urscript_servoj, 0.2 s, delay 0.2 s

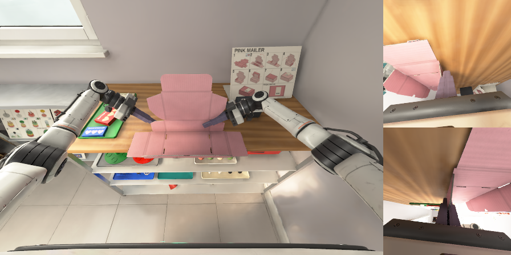R joints 61 26 -62 48 122 -75 97, 579 -68 902, -6 86 -51, -100 -1 10, 3. L joints 56 26 -31 48 85 -92 96, 593 186 898, 0 -71 -71, 100 0 0, 0. Torso joints 389. Base. Head 0 48. Camera 149 -1 1356, 67 0 -74, 0 -100 0
servoj([1.0629, 0.4533, -1.0831, 0.8349, 2.1255, -1.3014, 1.6920]) # right
rq_move(250) # right
servoj([0.9747, 0.4622, -0.5483, 0.8362, 1.4907, -1.6030, 1.6726]) # left
rq_move(255) # left
set_torso([0.389])
set_base([0.000, 0.000, 0.0000])
set_head([-0.0011, 0.8386])

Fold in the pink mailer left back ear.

servoj([1.0613, 0.4585, -1.0838, 0.8465, 2.1215, -1.2926, 1.6930]) # right
rq_move(254) # right
servoj([0.8464, 0.5357, -0.5142, 1.0741, 1.5120, -1.5866, 1.7773]) # left
set_base([0.000, 0.000, 0.0002])
set_head([-0.0015, 0.8375])
